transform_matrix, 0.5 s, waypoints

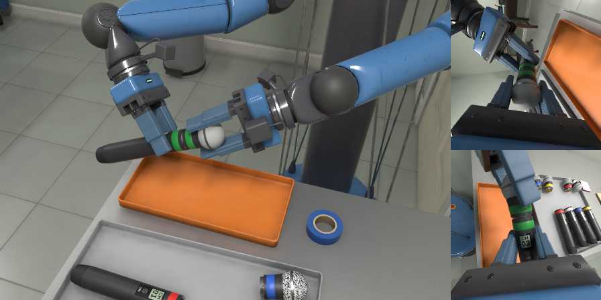R 369 -349 128, 48 55 -68, 87 -19 46, 35. L 372 -290 155, 26 -90 -35, 7 38 -92, 47. Camera 882 -159 645, -70 -12 -70, -17 98 0
right matrix: -0.126 0.867 0.481 0.369 0.811 -0.189 0.554 -0.349 0.571 0.460 -0.680 0.128; gripper: 0.035
left matrix: -0.962 0.072 0.264 0.372 -0.219 0.380 -0.899 -0.290 -0.165 -0.922 -0.350 0.155; gripper: 0.047

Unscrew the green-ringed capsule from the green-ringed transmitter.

right matrix: -0.130 0.867 0.481 0.368 0.811 -0.186 0.555 -0.349 0.571 0.462 -0.679 0.129; gripper: 0.025
left matrix: -0.707 -0.680 0.193 0.371 -0.489 0.274 -0.828 -0.289 0.511 -0.680 -0.526 0.153; gripper: 0.038
